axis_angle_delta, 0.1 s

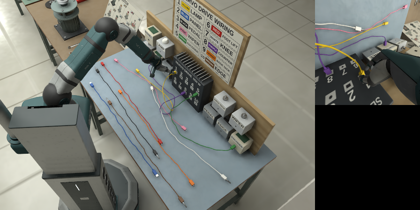R 439 -520 960, -4 -86 -52, 71 34 -62, 12, tips 19 27 124, 16 64 125, 7 44 64. Base. Camera -685 -372 2158, 59 -4 -80, -6 -100 0

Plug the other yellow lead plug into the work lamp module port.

position: -0.2 3.1 1.6; rotation: 0.44 -0.69 -0.57 2.7; gripper: 1.4; thumb: -0.2 -0.1 0.0; index: 0.0 0.4 0.0; middle: 0.0 -0.1 0.7
